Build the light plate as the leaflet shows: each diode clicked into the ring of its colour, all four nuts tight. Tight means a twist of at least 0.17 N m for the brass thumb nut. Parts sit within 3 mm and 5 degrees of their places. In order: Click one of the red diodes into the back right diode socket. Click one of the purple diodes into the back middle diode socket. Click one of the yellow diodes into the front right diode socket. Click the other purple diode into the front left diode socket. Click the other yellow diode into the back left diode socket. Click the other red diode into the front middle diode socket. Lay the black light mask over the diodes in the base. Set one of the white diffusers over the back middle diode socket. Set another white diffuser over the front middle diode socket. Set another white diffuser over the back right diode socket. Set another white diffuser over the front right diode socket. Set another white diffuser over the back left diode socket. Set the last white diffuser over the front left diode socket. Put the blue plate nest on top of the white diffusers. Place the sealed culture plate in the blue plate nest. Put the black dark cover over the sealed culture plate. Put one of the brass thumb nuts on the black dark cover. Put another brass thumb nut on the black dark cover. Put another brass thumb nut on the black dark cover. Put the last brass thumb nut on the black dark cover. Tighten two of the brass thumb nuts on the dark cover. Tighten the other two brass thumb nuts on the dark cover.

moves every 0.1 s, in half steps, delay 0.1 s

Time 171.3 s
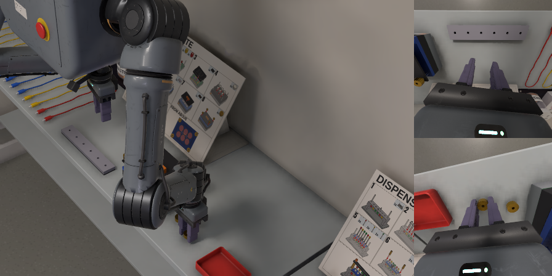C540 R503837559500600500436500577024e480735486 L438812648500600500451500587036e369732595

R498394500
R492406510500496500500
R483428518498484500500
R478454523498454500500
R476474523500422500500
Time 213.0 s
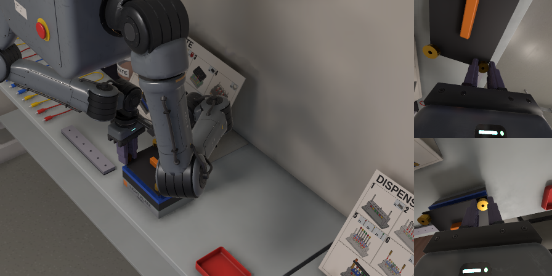C540 R502816595500600500548500412023e497745517 L460816607500600500429500430023e380742614

R500500500500610500500 L500502502500612500500
R500500500500610500500 L500502502502612500500
R500500500500610500500 L500502502502612500500
R500500500500610500500 L502502502500612500500
R500500500500610500500 L502502502500610500500
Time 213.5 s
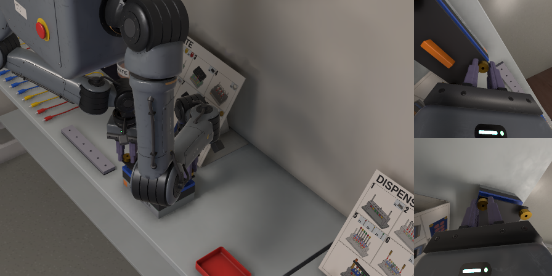C540 R502816595500600500449500414023e486745512 L460816607500600500403500526023e376741626

R500500500500612500500 L502502502500610500500
R500500500500612500500 L502502502500612500500
R500500500500610500500 L502502502500612498500
R500500500500610500500 L504502501500612498500
R500500498500610500500 L504502501500612498500
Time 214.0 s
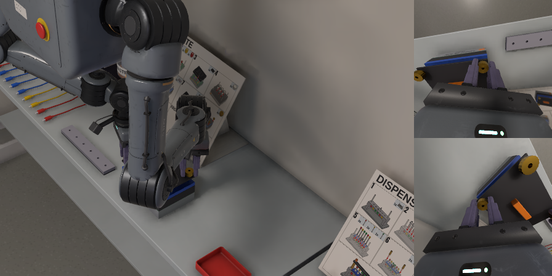C540 R502816595500600500400500502023e480744509 L460816607499600500474500597023e375741632

R500500498500612500500 L504502501500612500500
R500500500500612500500 L504502499500612498500
R498500500500612500500 L504502499500612498500
R498500500500612500500 L502502500500614498500
R498500500500612500500 L502502500500614500500
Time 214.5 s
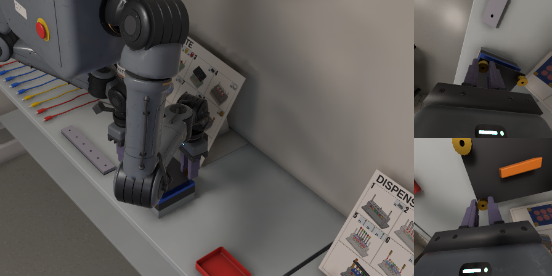C540 R503816595500600500451500587024e477744510 L460816607500600500570500571024e378741635

R500502500500612500500 L500502502500614500500
R502502500500610500500 L502502500500612500500
R500502500500612500500 L502500502500614500500
R498500500500602498500 L502500502500606500500
R500500500500564498500 L502500500500566500500
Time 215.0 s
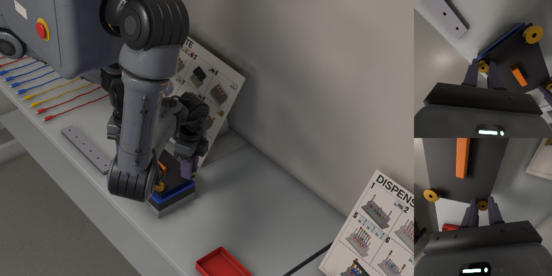C540 R502817595499600500552500585025e473745516 L460817607499600500597501474024e385742642

L502500500500526500500
hold
hold
R500502498500528500500 L500500498498530500500
R500502498500558500500 L500500498498558500500e532496534
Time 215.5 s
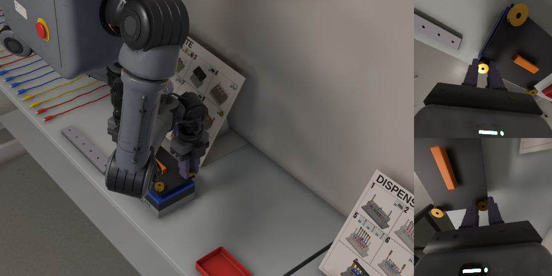C540 R502817595500600500574500567024e472745518 L460817607499600501585501447024e389742644

R500500500500570500500 L502500500500568498500
R500500500498566500500 L502500502500566500500
R500500498498540500500 L502500500500542500500
L500500498500516500500
R500500500500502500500
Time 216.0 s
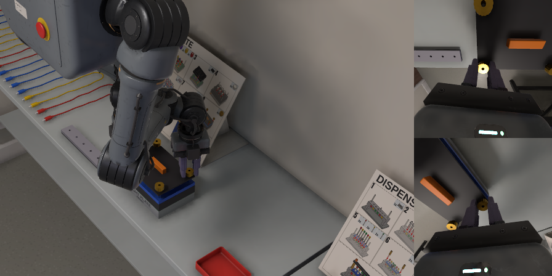C540 R502817595500600500598500522024e467745524 L460817607500600500548500412024e397741653

hold
R500500500500500500515 L498500498500500500515
R500500500500500500512 L498500498500500500512
hold
hold
hold
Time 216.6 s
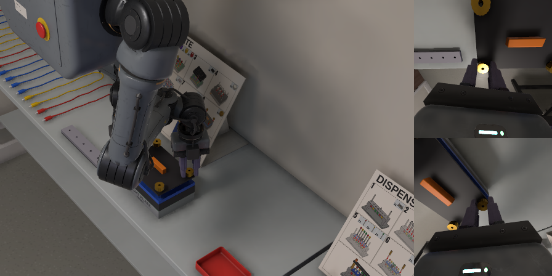C540 R502817595500600500598500521024e467744524 L460817607500600500547500412035e397741653

hold
R500500500500492500500 L502500500500492500500
R500494500500452500500 L502494500500452500500
R500488500500410500500 L502488500500410500500
R502482498500392500500 L499482496500392500500
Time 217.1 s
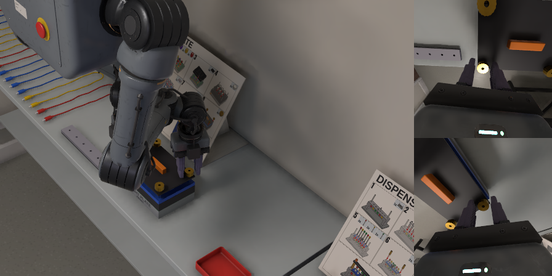C540 R502816595500600500593500536036e470745522 L460816607500600500560500420036e395741650

R500478498500388500500 L498478500500388500500
R500478498500388502500 L499478504500388500500
R499484494500388502500 L502484508502388500500
R497492486500388500500 L503490514502390500500
R493496479500388500500 L507496523502390500500
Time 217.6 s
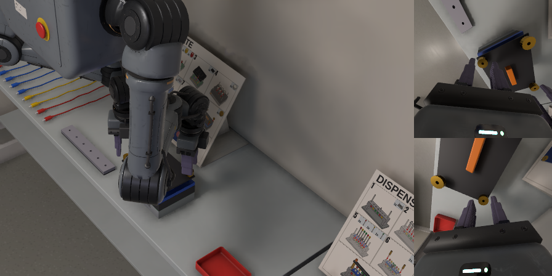C540 R502811594500600500514500599036e480744511 L460811608500600500599500514036e381742633

R487498470500390502500 L512498528500388500500
R480498465500390502500 L520498535500388500500
R474498463500388500500 L524498536502390500500
R470498465502390500500 L532498536502390500500
R465498469500390502500 L538498535502390500500
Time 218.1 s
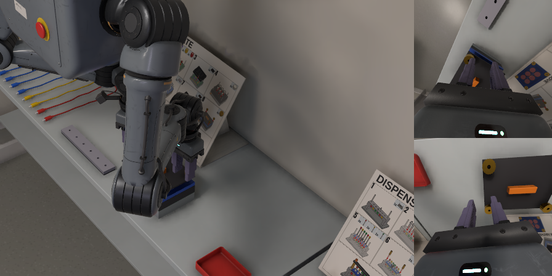C540 R499810587500600500427500568036e478741499 L463810615499600499545501589036e377741627

R459498472500388500500 L541496528502390500500
R459498480500388500500 L541496522502390500500
R462498486500388500500 L540498514500388500500
R466498493500390502500 L535498509502388500500
R473500498498390500500 L528500504502388500500
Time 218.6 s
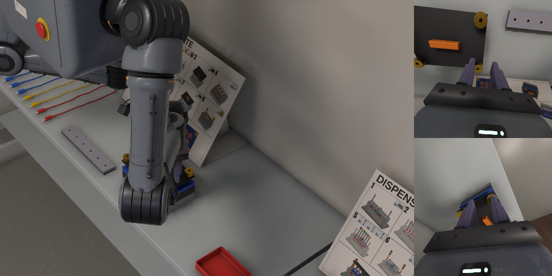C540 R488809579500600500409501458036e483737491 L475810623499600500435500576036e385744623

R482506502500390500500 L517506503502390500500
R492512502500390502500 L508512500500390500500
R496518499498390502500 L503518497500390498500
R498524500500388500500 L500522498502388500500
R500522500500388500500 L500520500502388500500
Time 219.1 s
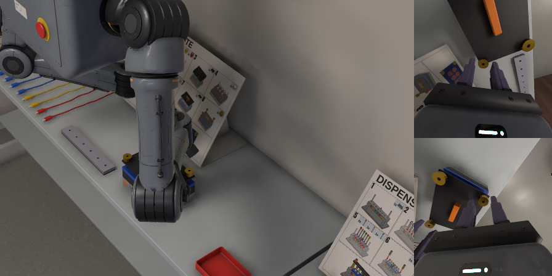C540 R483812579500600500493500400036e489739494 L479812623500600499402500479036e391745623

R504516499500396500500 L502514502502396500500
R498508500500436502500 L498508500500436500500
R500502500 L500504500500480500500
hold
hold
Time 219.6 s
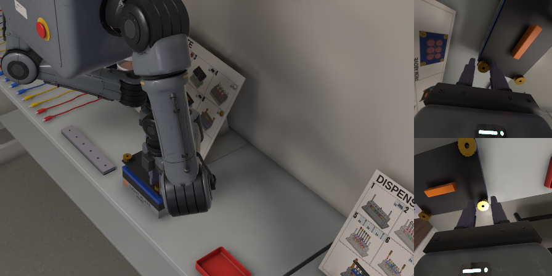C540 R483815579500600500561500421036e501739500 L479815623500600500440500420036e395745618

R502500500500500500484 L500498500500500500484
R500500500
L500500500
R500500500500502500500 L500500500500502500500
L500500500
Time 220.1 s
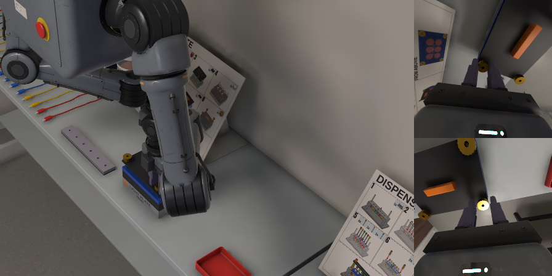C540 R483815579500600500561500421026e501739500 L479815623500600500440500420024e395745618

R500500500500510500500 L500500500500508500500
R500500500500548500500 L500500500500548500495
R500500500500590500494 L500500500500590500500
R500500500500608500500 L500500500500608500500
R500500500498612500500 L500500500500612500500
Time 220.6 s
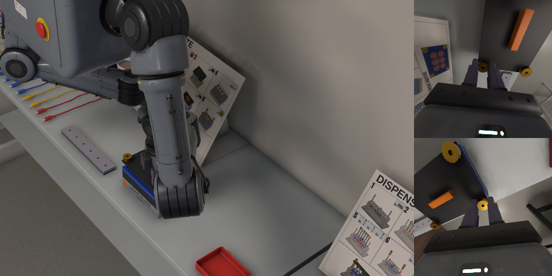C540 R483815579500600500528500404024e497739497 L479815623500600500415500447024e393745620

R500500500498612500500 L500500500500612500500
R500500500500614500500 L500500500500612500500
R500500500500614500500 L500500500500612500500
R500500500500612500500 L500500500500612500500
R500500500500610500500 L500500500500612500500
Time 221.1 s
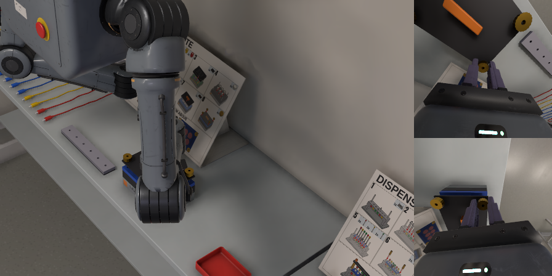C540 R483815579500600500429500430024e489738492 L479815623500600500413500549024e390745623

R500500500500610500500 L500500500500612500500
R500500500500612500500 L500500500500612500500
R500500500500612500500 L500500500500612500500
R500500500500612500500 L500500500500612500500
R500500500500612500500 L502500500500612500500
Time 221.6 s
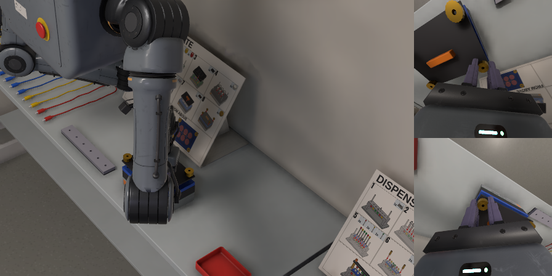C540 R483815579500600500404500529024e483738491 L479815623500600500502500600024e390745625

R500500500500610500500 L502500500500610500500
R500500500500610500500 L502500500500610500500
R500500500502612500500 L502500500500612500500
R500500500502612500500 L502500500500612500500e531502532
R500500500500612500500 L502500500500612500500
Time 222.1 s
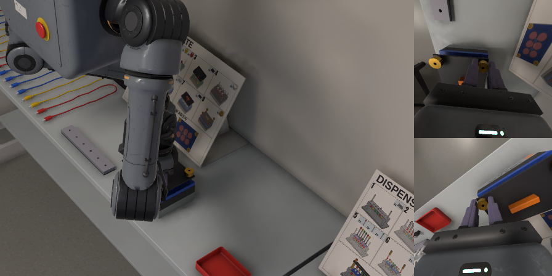C540 R483815579500600500479500598024e476739495 L479815623500600500589501547024e395746629

R500500502500610500500 L502500500500610500500
R500500502500610500500e423500543 L500500500500612498500e522498534
R500500502502612502500 L500500500500612498500e505500515
R500500502502612500500 L500500500500612500500e501500506
R500500500500604500515e419480550 L500500500500604500514e500498502
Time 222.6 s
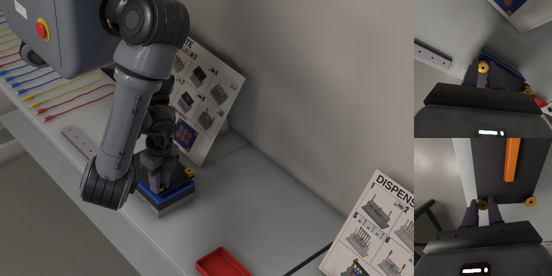C540 R483815579500600500576500565024e458739505 L479815623500600500583500444024e402745637

R500500500500564500508 L500500500500564500508
R500500500500514500500 L500500500500514500500
R500498502500454500500 L500500500500456500500
R500498502500408500500e572518456 L502500500500410500500
R502500498500390500500 L502500498500390500500
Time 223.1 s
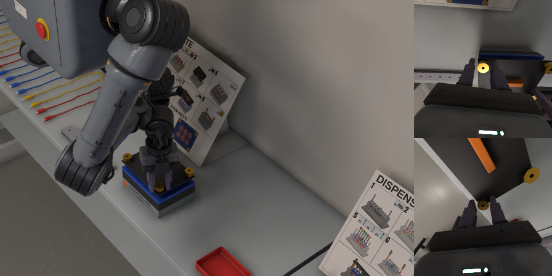C540 R483815579500600500594500535032e450737510 L479815623500600500559500419038e401746636

R502500500500388500500 L500498500500386500500
R500500502500388502500 L498498500502388500500
R500500500500388502500 L500500500502388500500
R500500500500386502500 L502500500502388500500
R498500500500388502500 L500500500502390500500
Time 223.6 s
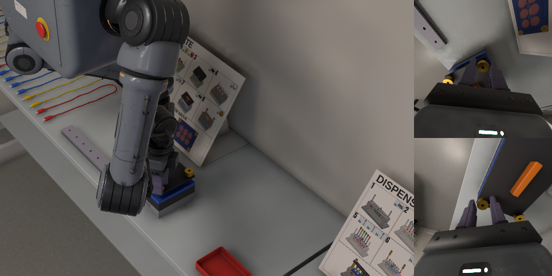C540 R483815579500600499516500599032e471739498 L479815623499600500599501513032e394745628

R498498502502390502500 L500500502502390500500
R498498502502390500500 L498500500500390500500
R500500500500388500500 L500500500500388498500
R502500500500388500500 L502500500502388500500
R500500500500390502500 L498500500502388500500
